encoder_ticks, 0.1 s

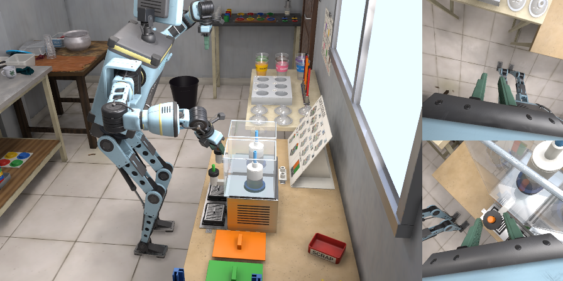R joints 107 85 -85 97 111 -66 -48, 479 -464 231, 29 41 -86, 81 -58 0, 47. L joints 143 70 -83 125 120 -111 62, 333 318 419, 0 0 -100, 0 -100 0, 25. Torso joints 434. Base. Camera 666 -1913 1109, -13 86 -50, 99 13 -3
3260,3020,1077,3151,3314,1293,1501,47,3673,2841,1107,3474,3413,782,2751,25,434,0,0,2048

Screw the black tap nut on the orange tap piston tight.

3308,3001,1018,3112,3357,1264,1391,33,3669,2844,1104,3477,3410,785,2750,25,436,0,0,2048
